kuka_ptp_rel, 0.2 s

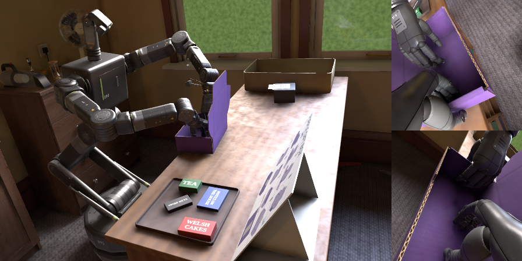R joints 82 25 -75 67 100 -65 -48, 591 -63 797, 1 0 -100, 13 99 0, 47, tips 15 17 125, 21 79 125, 4 78 125, -12 78 122, -28 80 109. L joints 115 24 -128 78 -47 46 134, 561 102 813, -4 20 -98, -20 96 21, 15, tips 15 -31 125, 21 -61 126, 4 -61 125, -12 -61 122, -27 -64 109. Torso joints 195. Base. Camera 1156 -1166 1446, -42 80 -43, 90 41 -12

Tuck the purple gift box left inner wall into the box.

R: GRIP(31.9)
L: PTP_REL {A1 0.14, A2 0.29, A3 -0.03, A4 0.20, A5 -0.01, A6 0.08, A7 -0.10}
L: GRIP(10.0)
L: SET_index({index_x 0.0, index_y 4.4, index_z 0.1})
L: SET_middle({middle_x 0.0, middle_y 3.1, middle_z 0.1})
L: SET_ring({ring_x 0.0, ring_y 3.0, ring_z 0.1})
L: SET_little({little_x 0.0, little_y 2.6, little_z 0.0})
